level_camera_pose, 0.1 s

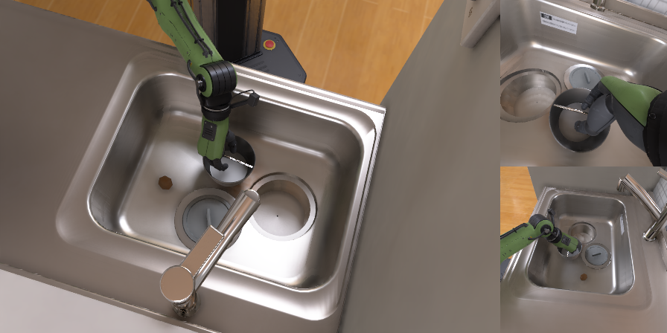R 10 1071 458, 32 95 3, -44 18 -88, 16, tips 15 25 124, 15 68 126, 6 43 75, -10 40 66. Camera 1134, 5 92 38, 100 -6 0
R502768365532595503456518412016t500500500i500500500m500500500r500500500

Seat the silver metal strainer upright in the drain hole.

R502768365532595503456517412009t500505500i500495500
